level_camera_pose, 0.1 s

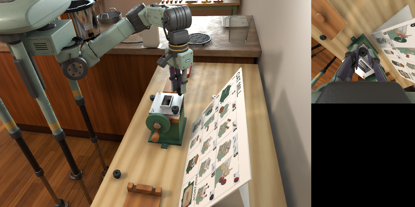R 47 472 720, 1 100 0, 60 0 -80, 23. Base. Camera 645, -5 60 80, 100 9 0
R512618430501600500560500420023 B500500500

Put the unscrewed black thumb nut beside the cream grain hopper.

R511617430500600500592500461015
